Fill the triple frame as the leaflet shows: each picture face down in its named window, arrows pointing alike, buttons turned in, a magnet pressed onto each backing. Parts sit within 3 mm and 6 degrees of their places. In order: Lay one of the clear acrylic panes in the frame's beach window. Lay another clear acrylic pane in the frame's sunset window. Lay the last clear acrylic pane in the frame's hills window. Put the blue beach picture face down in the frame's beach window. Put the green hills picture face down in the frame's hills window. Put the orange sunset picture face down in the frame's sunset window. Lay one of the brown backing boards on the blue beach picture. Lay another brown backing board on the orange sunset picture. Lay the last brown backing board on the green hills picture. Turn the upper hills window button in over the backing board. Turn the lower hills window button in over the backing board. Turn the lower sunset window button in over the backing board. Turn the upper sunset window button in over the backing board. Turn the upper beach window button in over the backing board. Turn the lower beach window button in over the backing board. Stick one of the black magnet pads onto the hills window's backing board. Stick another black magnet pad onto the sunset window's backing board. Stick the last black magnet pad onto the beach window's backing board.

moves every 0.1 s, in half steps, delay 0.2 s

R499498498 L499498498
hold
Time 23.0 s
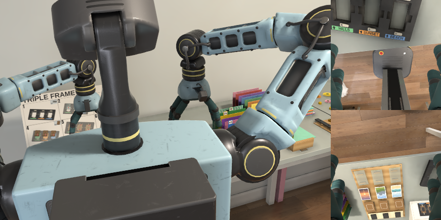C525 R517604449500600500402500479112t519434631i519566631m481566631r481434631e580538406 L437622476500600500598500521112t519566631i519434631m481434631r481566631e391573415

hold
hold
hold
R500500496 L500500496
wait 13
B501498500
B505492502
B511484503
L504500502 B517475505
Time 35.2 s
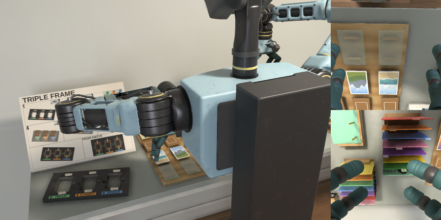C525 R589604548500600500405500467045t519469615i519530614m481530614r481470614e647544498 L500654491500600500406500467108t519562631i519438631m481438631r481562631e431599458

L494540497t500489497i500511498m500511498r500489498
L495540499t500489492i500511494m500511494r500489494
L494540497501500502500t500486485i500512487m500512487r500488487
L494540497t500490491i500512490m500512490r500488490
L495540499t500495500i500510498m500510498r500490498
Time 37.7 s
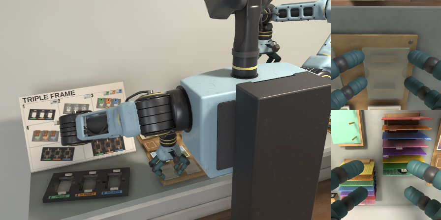C525 R589604548500600500405500467045t519469615i519530614m481530614r481470614e647544498 L497679491500600500405500467045t519531615i519469615m481469615r481531615e432609454

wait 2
Lt500499500i500502500m500502500r500498500
Lt500497499i500505499m500505499r500495499
Lt500496499i500506498m500506498r500494498
hold
Lt500497499i500505498m500505498r500495498
Lt500498499
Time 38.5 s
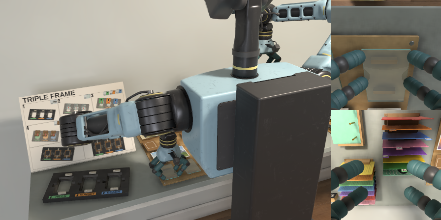C525 R590604548500600500405500467045t519469615i519530614m481530614r481470614e647544498 L497680491500600500405500467041t519529614i519472613m481472613r481528613e432609454

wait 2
L491488496
L475472493
L437456488497504499500
L401448481493508500500
L370454476482518501500
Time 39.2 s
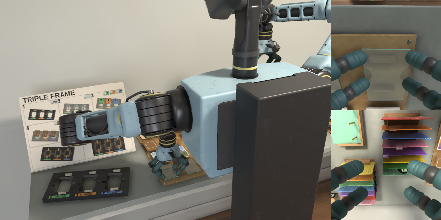C525 R589604548500600500405500467045t519469615i519530614m481530614r481470614e647544498 L495678491500600500405500467039t519528613i519473613m481473613r481528613e430607451

L355462473473526502500
L348474472465534504500
L346482473463536503500
L352492475467532503500
L363500475473526502500
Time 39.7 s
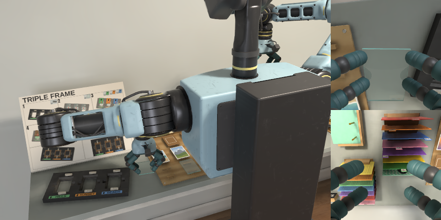C525 R589604548500600500405500467045t519469615i519530614m481530614r481470614e647544498 L469670486498599486402496482039t519528613i519473613m481473613r481528613e423597435

L393510479482518501500
L425514483
L457512490
hold
L494502497
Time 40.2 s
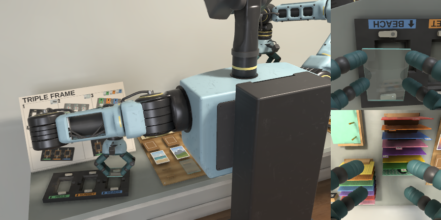C525 R589604548500600500405500467045t519469615i519530614m481530614r481470614e647544498 L447671482495596472400494497039t519528613i519473613m481473613r481528613e423595429

hold
hold
hold
L502508496504498502500
L504516495508496502500
L504524495513496502500
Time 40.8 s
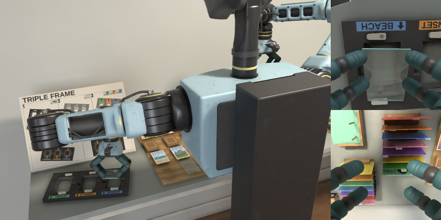C525 R589604548500600500405500467045t519469615i519530614m481530614r481470614e647544498 L445672482494596472400493497039t519528613i519473613m481473613r481528613e423595429

L502526496517498502500
L502522496516500500500
L503516498513500499500
L502514499510498494500
L502514499510498490500
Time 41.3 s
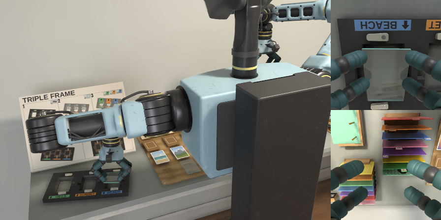C525 R589604548500600500405500467045t519469615i519530614m481530614r481470614e647544498 L446676481494598480400493495039t519528613i519473613m481473613r481528613e423595425

L502514499507498489500
L499512498507498492500
L499506498
hold
hold
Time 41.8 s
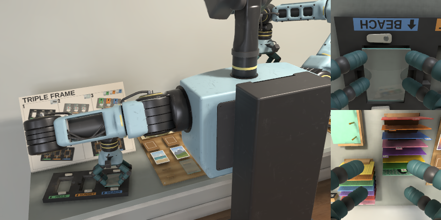C525 R589604548500600500405500467045t519469615i519530614m481530614r481470614e647544498 L446679482499599485400498494039t519528613i519473613m481473613r481528613e423595423

hold
Li500502499m500502499r500498499
L502498499t500501500i500501500m500499500r500500501
L502496499t500502501i500498501m500498501r500502501
L502494499
L502492499i500498502m500498502
L501488497i500498501
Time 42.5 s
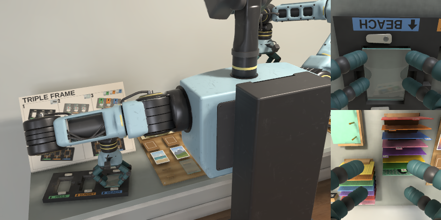C525 R589604548500600500405500467045t519469615i519530614m481530614r481470614e647544498 L446679482500599486400499494040t519529614i519472613m481472613r481528614e423595422

L501482497m500499501r500501501
L501476497t500501500m500499500
L502478499i500499500
L502484499
hold
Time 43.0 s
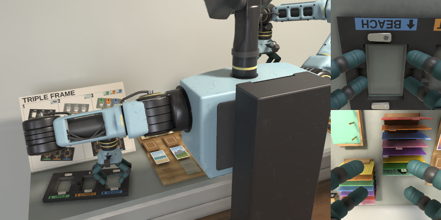C525 R589604548500600500405500467045t519469615i519530614m481530614r481470614e647544498 L446676482500599486400499493043t519530614i519470614m481470615r481530615e423594422

hold
hold
L517488502
L539478507
L582470517502496499500e498502540
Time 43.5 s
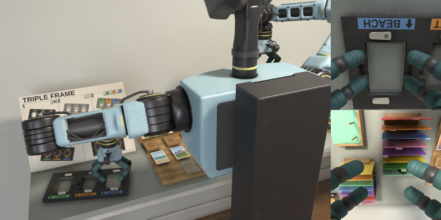C525 R589604548500600500405500467045t519469615i519530614m481530614r481470614e647544498 L446675482500599486400499493044t519530614i519470614m481470615r481530615e423593421

L621470525504492500500
L651476530507486500500
L666482531510480501500
L671490533512476500500
L673494532514474501500e539540635
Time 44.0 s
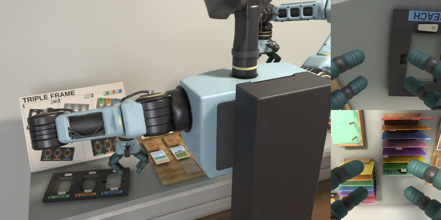C525 R589604548501600500405500467045t519469615i519530614m481530614r481470614e647544498 L468670487500599489401498487044t519530614i519470614m481470615r481530615e423596434

L674500533513476499500
L674506533513476499500
L667512533511480498500
L653520529509486499500
L619524521506492499500
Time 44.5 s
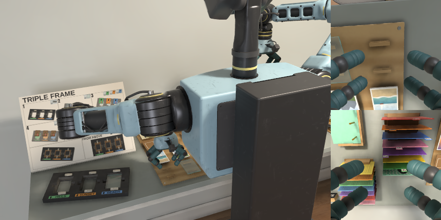C525 R589604548501600500405500467045t519469615i519530614m481530614r481470614e647544498 L501670494499600497404498472044t519530614i519470614m481470615r481530615e434605461

L581526513
L544520504
L521512500
hold
hold
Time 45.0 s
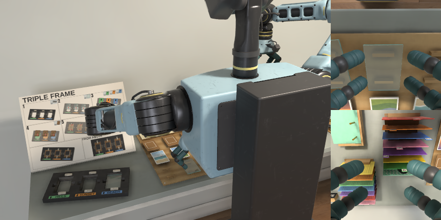C525 R590604548500600500405500467045t519469615i519530614m481530614r481470614e647544498 L517674497499600500405499468044t519530614i519470614m481470615r481530615e445611473

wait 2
L498508504
L497516506500498500500
L497526506
L498530504
L498526501
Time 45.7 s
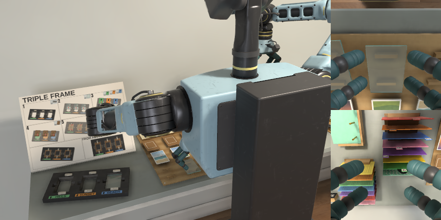C525 R590604548500600500405500467045t519469615i519530614m481530614r481470614e647545498 L518675498500600500405500468044t519530614i519470614m481470615r481530615e446612473

L497520499
hold
L499506498
Lr500501500
hold
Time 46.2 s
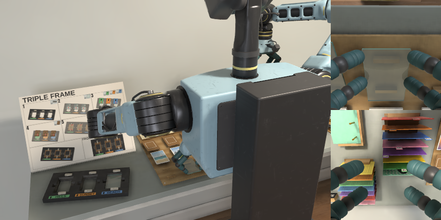C525 R590604548500600500405500467045t519469615i519530614m481530614r481470614e647544498 L517680499499600500405499467044t519530614i519470614m481469614r481530615e447614472

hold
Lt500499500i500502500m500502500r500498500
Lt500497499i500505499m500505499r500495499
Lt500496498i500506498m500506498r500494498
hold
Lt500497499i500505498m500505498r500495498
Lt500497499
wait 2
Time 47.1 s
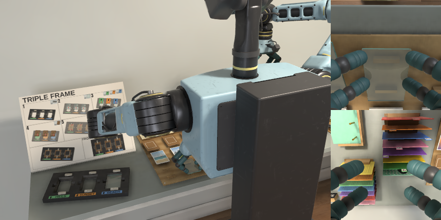C525 R589604548500600500405500467045t519469615i519530614m481530614r481470614e647544498 L517680499500600500405500467039t519528613i519473613m481473613r481528613e447614472

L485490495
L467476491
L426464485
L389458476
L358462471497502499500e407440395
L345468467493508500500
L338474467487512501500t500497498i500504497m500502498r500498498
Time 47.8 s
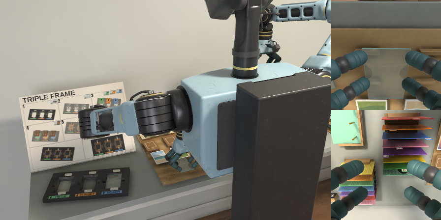C525 R590604548500600500405500467045t519469615i519530614m481530614r481470614e647545498 L506675497500600500405500467039t519528613i519473613m481475612r481525612e435608462

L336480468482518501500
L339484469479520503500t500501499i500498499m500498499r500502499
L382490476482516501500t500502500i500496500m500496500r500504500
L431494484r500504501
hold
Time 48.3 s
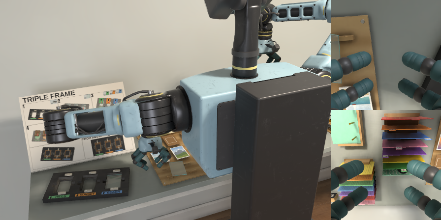C525 R589604548500600500405500467045t519469615i519530614m481530614r481470614e647544498 L475670490500600491403498477032t519525611i519476610m481476611r481524610e424598439

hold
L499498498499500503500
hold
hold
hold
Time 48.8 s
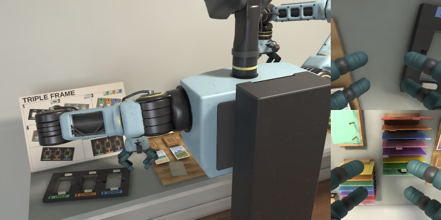C525 R589604548500600500405500467045t519469615i519530614m481530614r481470614e647544498 L469670489499599487402497479036t519526611i519474611m481473611r481527611e424597438

L512488500t500505504i500496504m500496504r500504504
L530478504502500499500
L565474509506504499500t500504503
L599482515511508498500
L626496517515510498500
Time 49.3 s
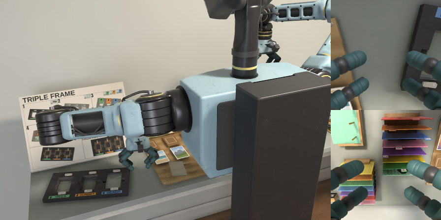C525 R589604548500600500405500467045t519469615i519530614m481530614r481470614e647544498 L471668490499599488402496479044t519530614i519471614m481470614r481530614e424597440

L637510520517512497500
L633524518516512495500
L620534516514510496500e554540589
L589538511
L557536506
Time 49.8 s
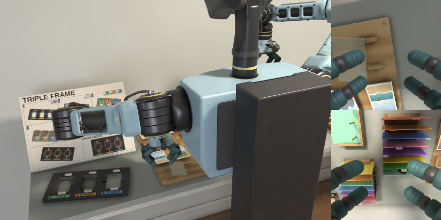C525 R589604548501600500405500467045t519469615i519530614m481530614r481470614e647544498 L495669494499600497401499486045t519531615i519470614m481469615r481531615e432604458

L529524502
L512514500
hold
hold
hold
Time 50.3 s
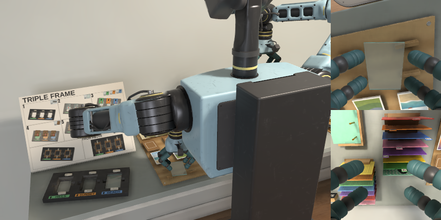C525 R589604548500600500405500467045t519469615i519530614m481530614r481470614e647544498 L504674495500600500401500488045t519531615i519470614m481469615r481531615e436608463

hold
L501508502
L502516503500498500500
L502524503
L501528502500496500500
L502526499
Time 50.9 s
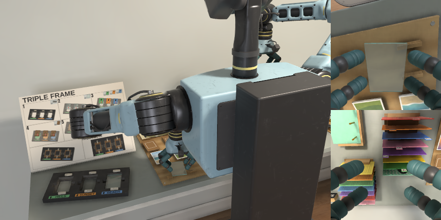C525 R589604548500600500405500467045t519469615i519530614m481530614r481470614e647544498 L505676496500600500401500487045t519531615i519470614m481469615r481531615e437609464

L501520497
L499512498502500499500
hold
hold
Lr500501500
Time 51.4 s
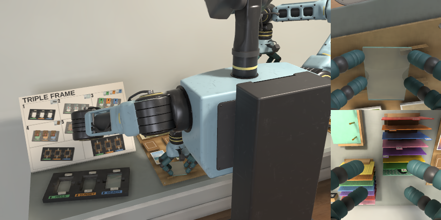C525 R589604548500600500405500467045t519469615i519530614m481530614r481470614e647544498 L505680496500600500401500486045t519530614i519470614m481469615r481530614e437610463

hold
hold
Lt500499500i500502500m500502500r500498500
Lt500497499i500505499m500505499r500495499
Lt500496499i500506498m500506498r500494498
Lt500496499
Lt500497499i500505498m500505498r500495498
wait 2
L485490495
L467474491
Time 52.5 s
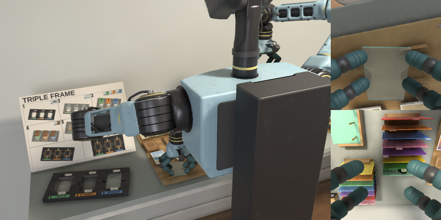C525 R589604548500600500405500467045t519469615i519530614m481530614r481470614e647544498 L505680496500600500401500486039t519528613i519473613m481473613r481528613e437610463

L426460485
L390454478498500501500
L358460471494502501500
L344466470488504503500
L339474469481506504500
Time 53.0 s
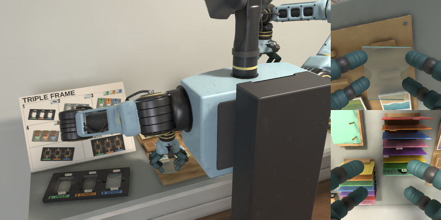C525 R589604548500600500405500467045t519469615i519530614m481530614r481470614e647544498 L491674494500600499401500487039t519528613i519473613m481473613r481528613e429603451

L335480471477506504500
L334484469472508504500
L334488469471508505500
L333492467472508504500
L334496469474506503500
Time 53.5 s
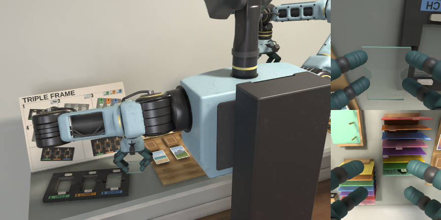C525 R589604548500600500405500467045t519469615i519530614m481530614r481470614e647544498 L462670488499599487400497491039t519528613i519473613m481473613r481528613e423596434

L341500469479506503500
L354506471486504504500
L385510477
L418514483
L455510489
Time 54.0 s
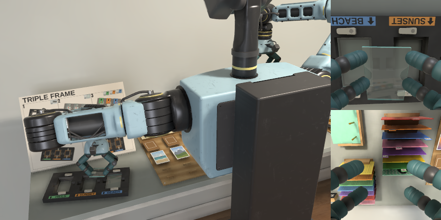C525 R589604548500600500405500467045t519469615i519530614m481530614r481470614e647544498 L429670482497596472400495495039t519528613i519473613m481473613r481528613e423593425

L478506494
Le499494505
hold
L502500499498500501500
hold
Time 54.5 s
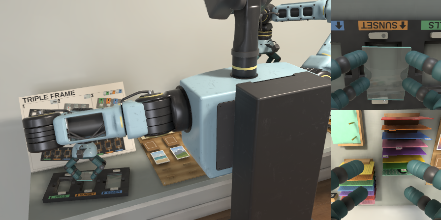C525 R589604548500600500405500467045t519469615i519530614m481530614r481470614e647544498 L423672481496596472400494495039t519528613i519473613m481473613r481528613e423593424

L502498499
hold
L501500497
L501508497504500500500
L502518499509500499500
L502524499514500501500
